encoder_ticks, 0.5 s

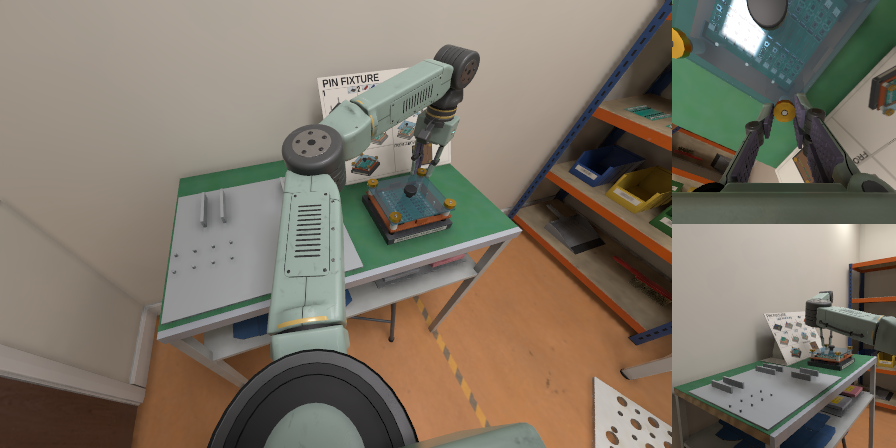R joints 2 101 83 63 83 101 163, 749 -361 93, 0 -1 -100, 76 65 0, 25. Torso joints 556. Base. Camera 233 -15 503, 66 -13 -74, -19 -98 0
2076,3196,2994,2762,2994,3194,3900,25,556,0,0,2048

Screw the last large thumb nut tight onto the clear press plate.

2076,3203,3006,2762,2985,3190,3594,40,556,0,0,2048
